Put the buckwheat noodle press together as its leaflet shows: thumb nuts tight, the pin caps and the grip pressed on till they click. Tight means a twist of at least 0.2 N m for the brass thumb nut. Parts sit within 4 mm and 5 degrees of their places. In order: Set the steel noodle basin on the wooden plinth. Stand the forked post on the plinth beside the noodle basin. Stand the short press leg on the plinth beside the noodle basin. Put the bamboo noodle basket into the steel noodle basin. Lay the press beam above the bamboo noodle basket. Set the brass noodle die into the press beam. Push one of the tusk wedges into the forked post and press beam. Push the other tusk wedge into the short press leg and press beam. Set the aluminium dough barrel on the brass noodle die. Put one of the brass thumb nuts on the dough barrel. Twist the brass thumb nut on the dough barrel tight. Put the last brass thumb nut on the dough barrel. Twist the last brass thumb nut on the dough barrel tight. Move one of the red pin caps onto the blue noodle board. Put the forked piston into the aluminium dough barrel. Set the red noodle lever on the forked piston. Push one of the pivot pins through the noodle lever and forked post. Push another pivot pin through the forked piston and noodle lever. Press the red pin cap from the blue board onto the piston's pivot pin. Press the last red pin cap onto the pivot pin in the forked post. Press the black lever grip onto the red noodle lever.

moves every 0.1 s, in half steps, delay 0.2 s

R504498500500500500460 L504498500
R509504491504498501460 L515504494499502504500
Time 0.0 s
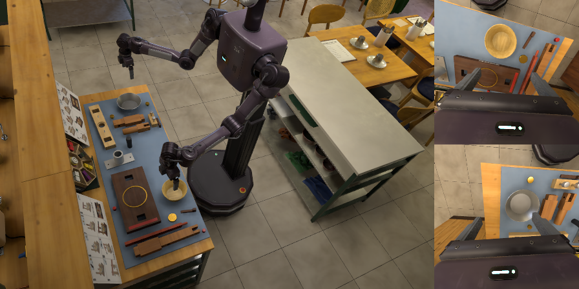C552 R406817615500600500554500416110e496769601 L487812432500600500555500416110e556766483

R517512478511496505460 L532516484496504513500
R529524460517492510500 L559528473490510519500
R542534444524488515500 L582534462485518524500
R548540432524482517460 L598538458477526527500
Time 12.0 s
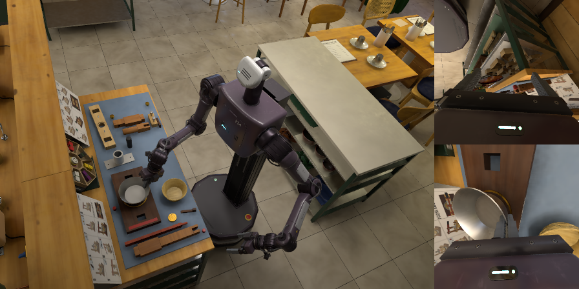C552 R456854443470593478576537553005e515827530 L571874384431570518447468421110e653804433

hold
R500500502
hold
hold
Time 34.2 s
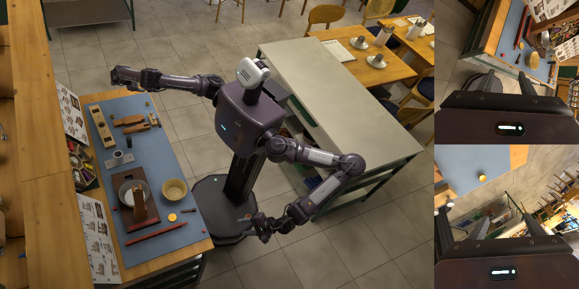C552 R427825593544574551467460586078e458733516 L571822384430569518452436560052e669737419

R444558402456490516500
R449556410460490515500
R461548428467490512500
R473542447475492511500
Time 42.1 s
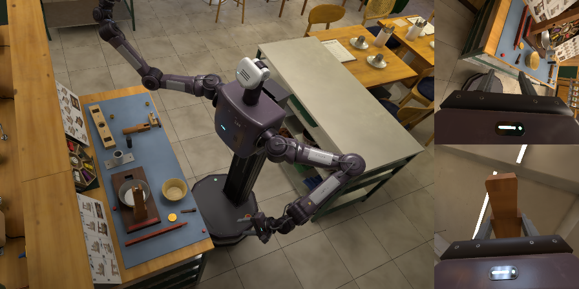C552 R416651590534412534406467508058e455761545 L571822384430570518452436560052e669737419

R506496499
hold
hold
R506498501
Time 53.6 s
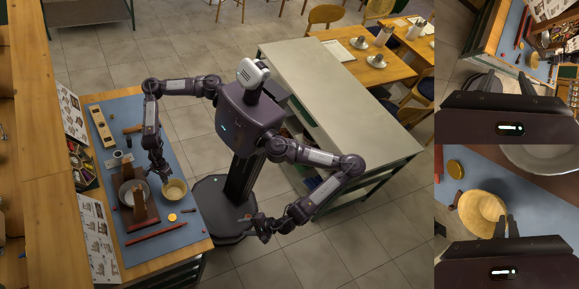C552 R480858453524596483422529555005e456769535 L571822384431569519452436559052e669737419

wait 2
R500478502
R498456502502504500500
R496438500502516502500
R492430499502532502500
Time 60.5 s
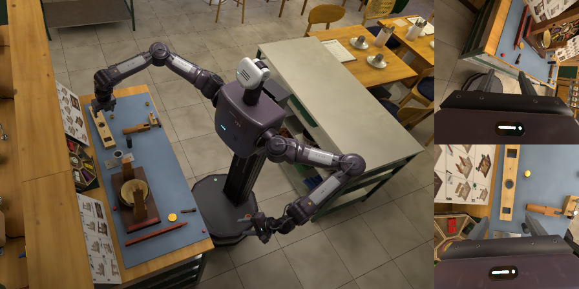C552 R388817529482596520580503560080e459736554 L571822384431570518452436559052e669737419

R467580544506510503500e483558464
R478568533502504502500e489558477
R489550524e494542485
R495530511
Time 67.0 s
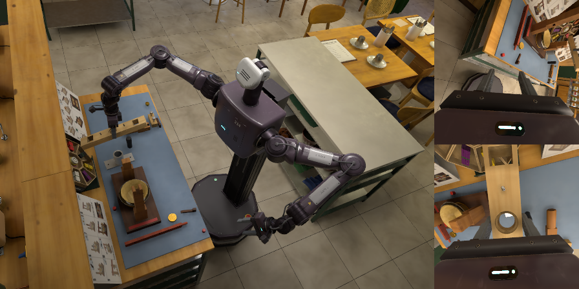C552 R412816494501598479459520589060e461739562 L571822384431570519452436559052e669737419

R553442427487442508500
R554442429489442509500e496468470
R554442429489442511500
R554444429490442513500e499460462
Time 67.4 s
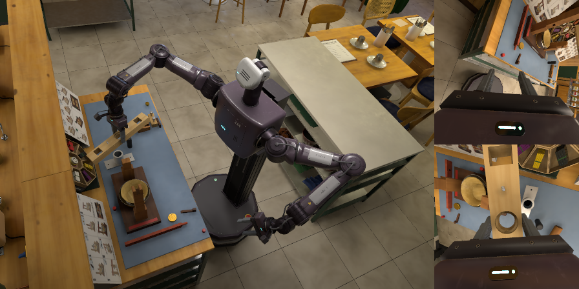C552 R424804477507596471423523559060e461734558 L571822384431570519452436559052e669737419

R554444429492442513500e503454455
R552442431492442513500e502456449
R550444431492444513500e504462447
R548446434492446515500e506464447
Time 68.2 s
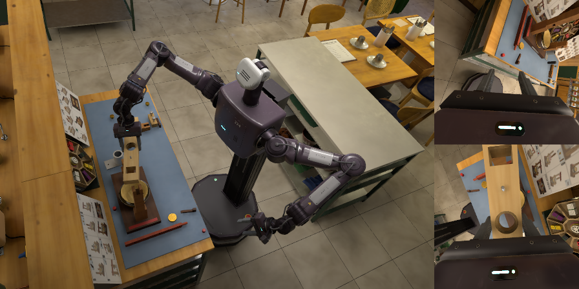C552 R446781446514594469403506475060e463717538 L571822384431570519452436559052e669737419

R516480482497482504500
R507488493498490502500
hold
hold
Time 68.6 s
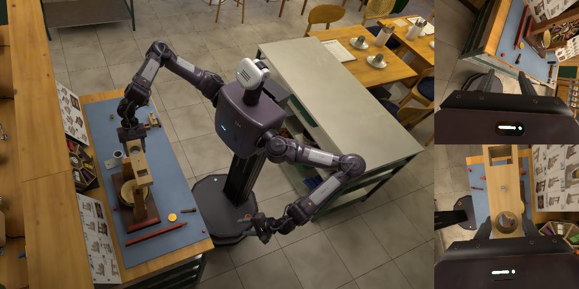C552 R451776440514594469409500459060e464714533 L571822384431569519452436559052e669737419

hold
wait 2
R499500504
hold
hold
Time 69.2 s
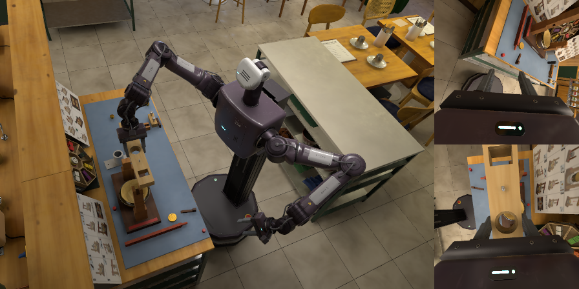C552 R450776440514594470409500458060e464714533 L571822384431569519452436559052e669737419

hold
R486496488
R472498469
R472508467498502500500
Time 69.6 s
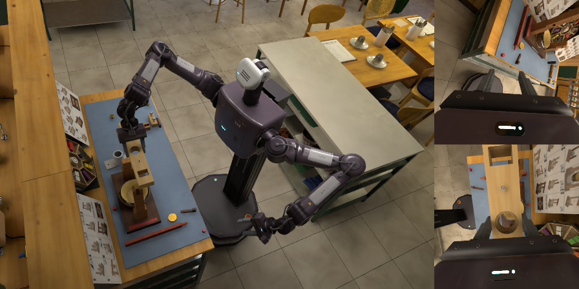C552 R450777439514594470409500458060e464714532 L571822384431570519452436559052e669737419

R479514474498502500500
R489518489
R498518500
R501520506
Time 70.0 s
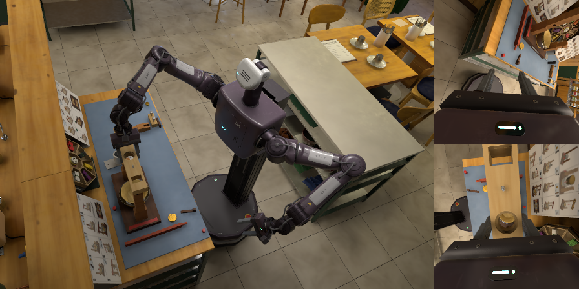C552 R444779432514594469409500459060e464716525 L571822383431570519452436559052e669737420

R501518506
R500518504
R500518502
R500516502
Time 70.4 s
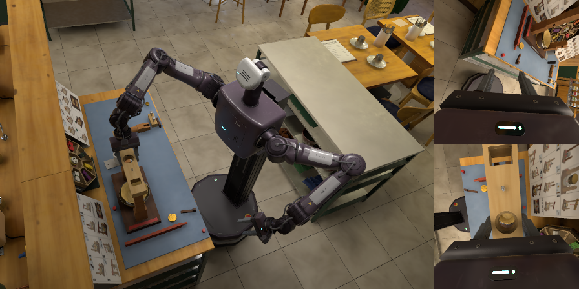C552 R444784433514594469409500459060e463718525 L571822384431569519452436559052e669737420

R500516504
R503528506
R500544504
R500556504
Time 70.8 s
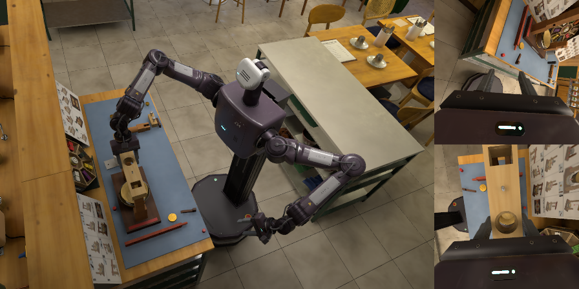C552 R444789432514594469409500459060e461721526 L571822384431569519452436559052e669737420

R500562504
R500562504
R500562504
R500562504
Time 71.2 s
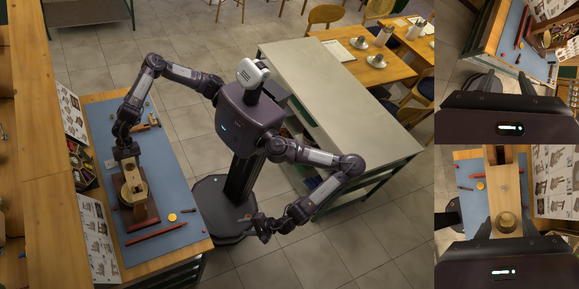C552 R444803432514594469409500459060e459727525 L571822384431570519452436559052e669737420

R500556504
R500542504
R500528504
R500520504
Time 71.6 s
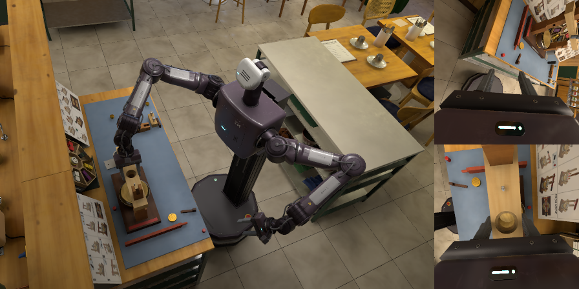C552 R444816432514594469409500459060e457733525 L571822384431570519452436559052e669737420

R500516504
R500520504
R500530504
R500546504e498518484
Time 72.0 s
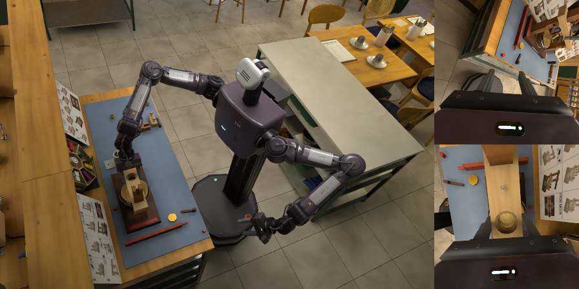C552 R444822432514594469409500459060e456735524 L571822384431569519452436559052e669737420

R500554504
R500550504
R500536504
R500518504
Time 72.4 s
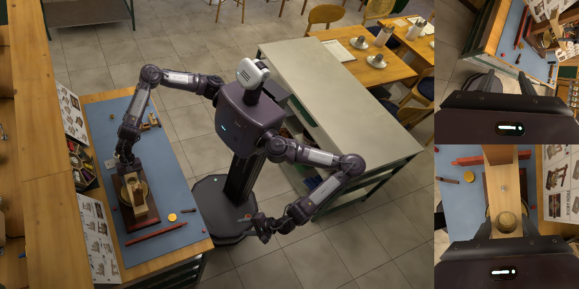C552 R444833432514594469409500459060e456740522 L571822384431570519452436559052e669737420

hold
hold
hold
R500502504500500500512
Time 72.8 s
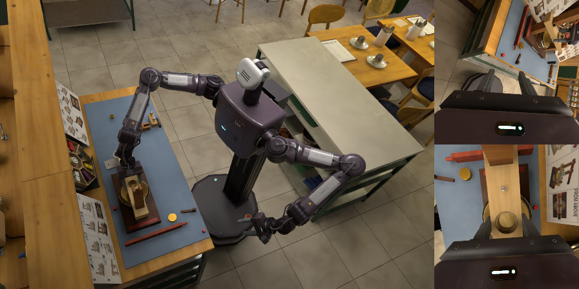C552 R444836432514594469409500459060e455742521 L571822384431569519452436559052e669737420

hold
hold
hold
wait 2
R500494504
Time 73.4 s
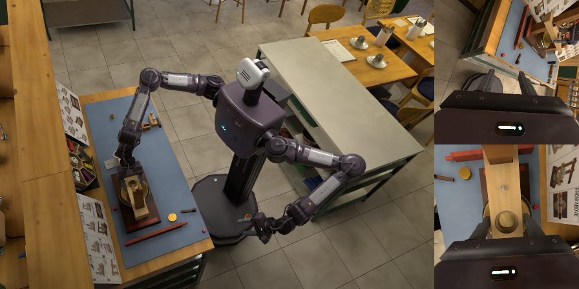C552 R444837433514594469409500459072e455742521 L571822384431570519452436559052e669737419

R497474508
R494452515
R494438519
R498432520502500500492
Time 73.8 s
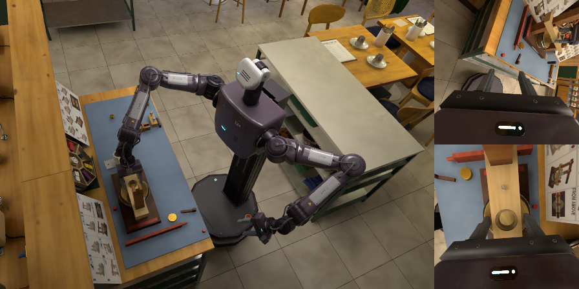C552 R443832434514594469409500459072e456739524 L571822384431569519452436559052e669737419

R517436510504502501500
R544448497504506503500
R574474477506506503500
R596498460506506501500
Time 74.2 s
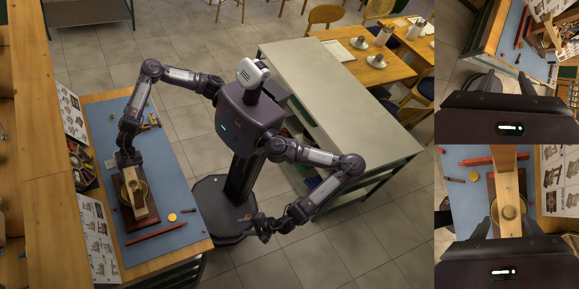C552 R447818436512595471408499461064e457733527 L571822384431569519452436559052e669737419

R605514453506508501500e509496442
R605522453504508503500
R602536457502506502500
R594552462502506500500
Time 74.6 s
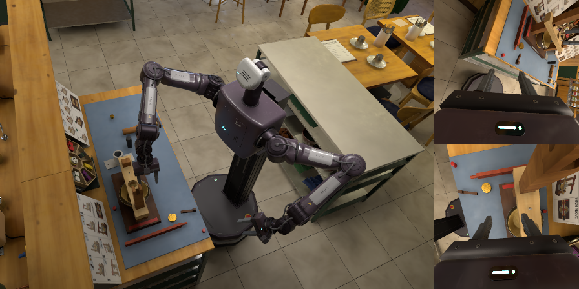C552 R469821425508596474406499466064e459732515 L571822383431570519452436559052e669737419

R580570466502508500500
R567582468500508500500
R549582476498506500500
R534574484498506500500
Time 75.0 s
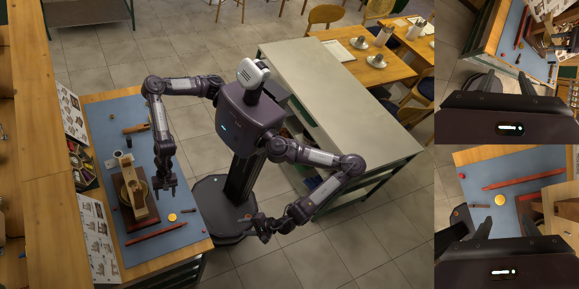C552 R487836417507597476404500472064e462740500 L571822384431570519452436559052e669737419

R519558490
R507538495500502500500
R502518500
R500504502
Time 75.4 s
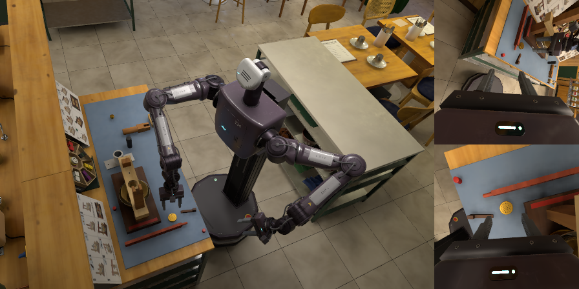C552 R493849414506597475403500475064e465749494 L571822384431570519452436559052e669737419

hold
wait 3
R498498502
hold
hold
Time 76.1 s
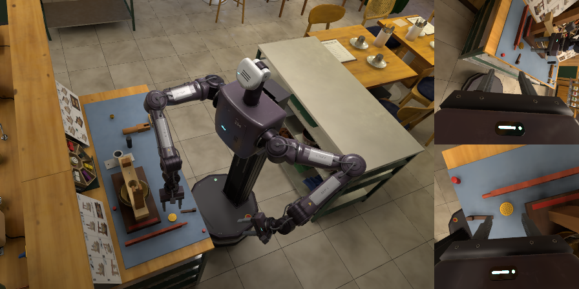C552 R493850413506597475403500475064e465749493 L571822384431569519452436559052e669737419

hold
R502522498
R503548494
R505564491498502498500
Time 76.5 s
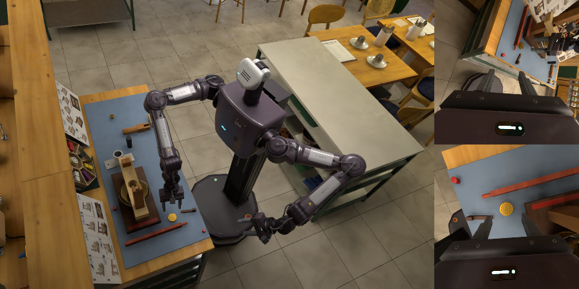C552 R492852413506597475403500475064e465750493 L571822384431569519452436559052e669737419

R505564491e515538478
R503554494500500500500
R503536496
R502518500
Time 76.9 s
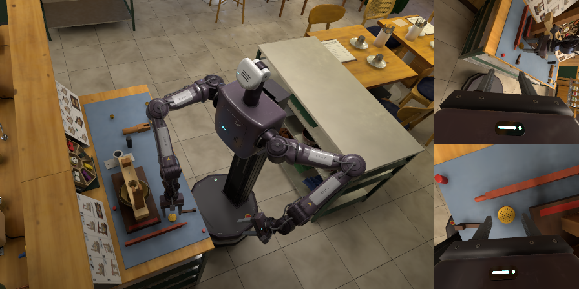C552 R493865411506597475403500475064e468758488 L571822384431570519452436559052e669737419

hold
hold
R500498502498500500460
R500498502498500500460
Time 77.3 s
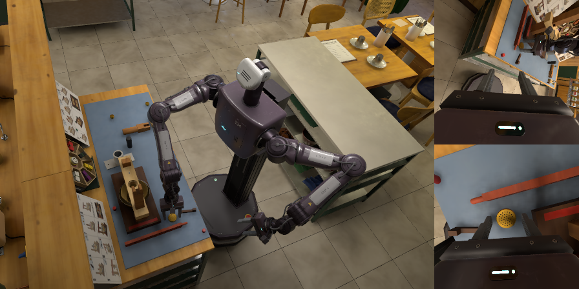C552 R493868410506597475403500475064e469760488 L571822384431569519452436559052e669737419

R500498504500500500460
hold
R500498502500500500460
R500500502500500500490
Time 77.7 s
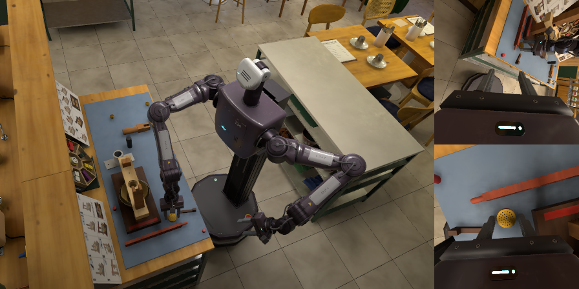C552 R493868410506597475403500475043e469760488 L571822384431569519452436559052e669737419

R500500502500500500490
R500500502500500500490
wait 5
R500476502
R500450502
R494430503500506500500
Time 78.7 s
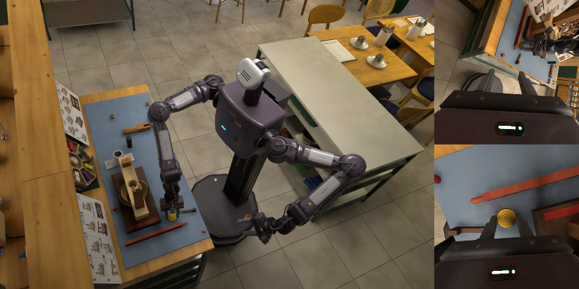C552 R493866410506597475403500475043e469759488 L571822384431569519452436559052e669737419

R489420509500514500500
R479402513500524500500
R468390516500532500500
R458386521500536500500
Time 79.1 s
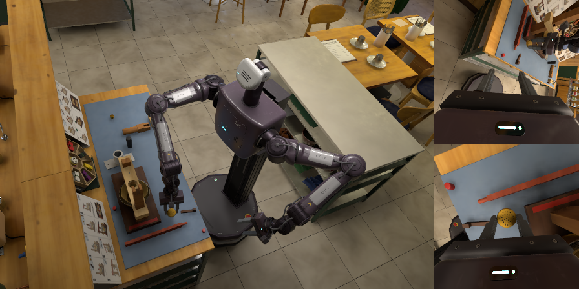C552 R491849411503597474401500486043e465749493 L571822384430569519452436559052e669737420

R451390524500540500500
R439396530500544500500
R428408537500544500500e492452545
R413432543500542500500
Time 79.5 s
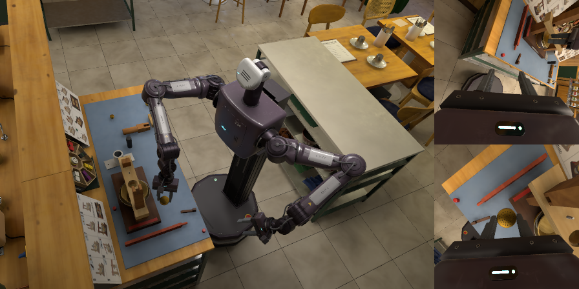C552 R479825416495597474401500516043e461738503 L571822384430569519452436559052e669737419

R401456550500542500500
R394484553500540500500
R395508551500534500500
R415532545500526500500
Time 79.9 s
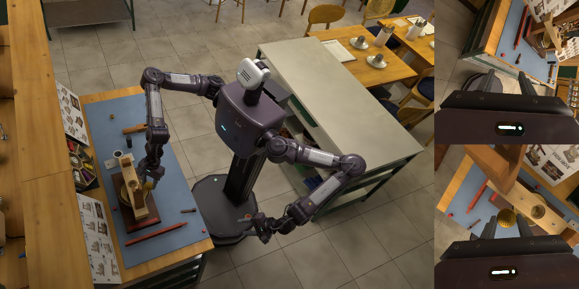C552 R458815426488597477411500546043e459733515 L571822384430569519452436559052e669737419

R440544534500516500500
R468544520500508500500
R487534508
R499518504
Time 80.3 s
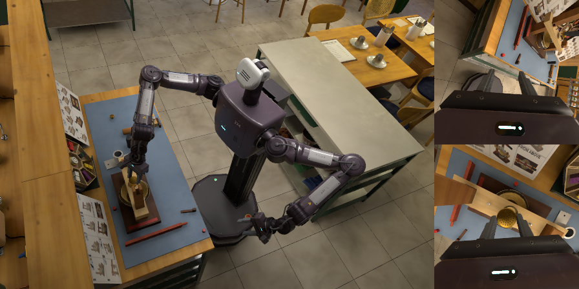C552 R444823433485597479419500558043e456739520 L571822384431570519452436559052e669737419

hold
R500498504
hold
R500500502
R500506502
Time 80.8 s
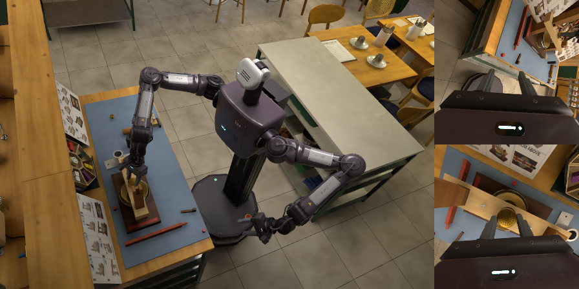C552 R443826434485597479419500558043e456740520 L571822384431569519452436559052e669737420

R498514502
R499516504
R500514504
hold
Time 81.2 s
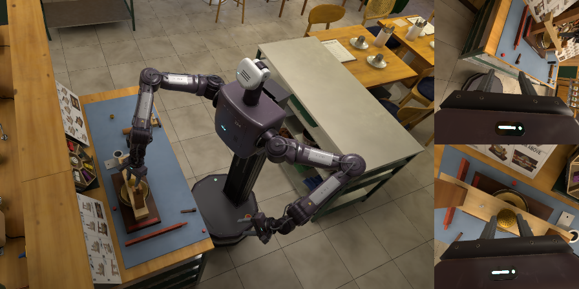C552 R443829434485597479419500558043e456741519 L571822384431569519452436559052e669737419

R500500502
R500500502
hold
R500500502500500500513
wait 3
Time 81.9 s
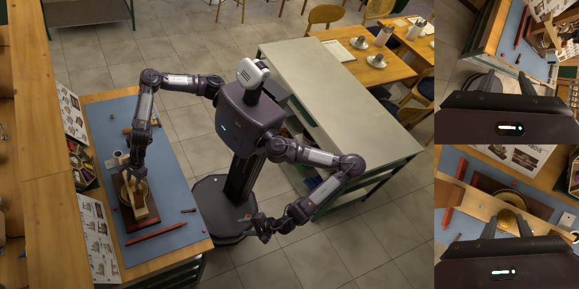C552 R443830434485597479419500558043e456742519 L571822384431569519452436559052e669737419

hold
hold
R502496504 L499500504
R505474507 L494504513490508499500
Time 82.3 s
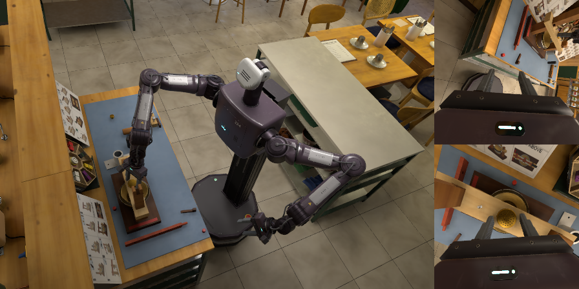C552 R443830433485597479419500558056e456742519 L571822384431569519452436559052e669737419

R507450511e503472510 L485510524479520496480
R508434515e504464518 L474516535471532497500
R511432521500504496500e503470524 L465524547464540498500
R517438538494514485500 L458526554460542503500
